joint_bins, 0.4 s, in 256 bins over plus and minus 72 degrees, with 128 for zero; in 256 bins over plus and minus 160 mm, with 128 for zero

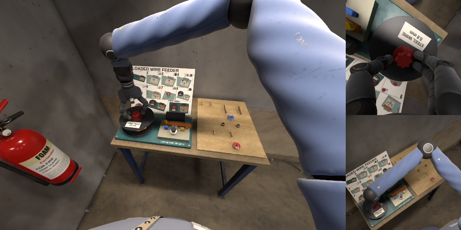R joints 112 -8 -106 94 -69 20 76, 616 296 112, -1 0 -100, -45 89 0, 52, tips 0 -38 177, 15 36 179, -15 36 178. Torso joints 605. Camera 137 11 613, 70 10 -71, 15 -99 0

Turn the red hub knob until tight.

136 126 119 130 140 134 54 87 128 128 128 128 128 128 128 128 128 128
